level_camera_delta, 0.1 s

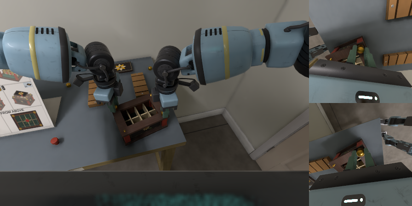R 37 444 334, 0 100 -1, 18 -1 -98, 22. L -154 445 360, -1 100 0, 14 0 99, 22. Base. Head 0 50. Camera 541, 0 76 64, 100 0 0

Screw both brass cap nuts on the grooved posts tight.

R499502501500500500515 L500503500500499500510 B500500500 E501500
